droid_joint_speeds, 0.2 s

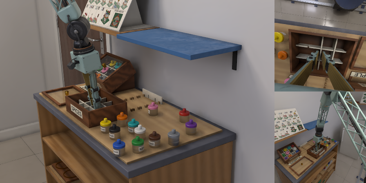R joints 25 43 111 11 18 144, 731 -309 884, 15 0 -99, -1 100 0, 16. Torso joints 152. Base. Camera 58 -1771 1480, 49 81 -33, 85 -53 -4

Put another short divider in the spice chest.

[0.00, 0.01, -0.01, -0.02, 0.01, 0.02, 0.91, 0.000, 0.000, 0.000, 0.00]
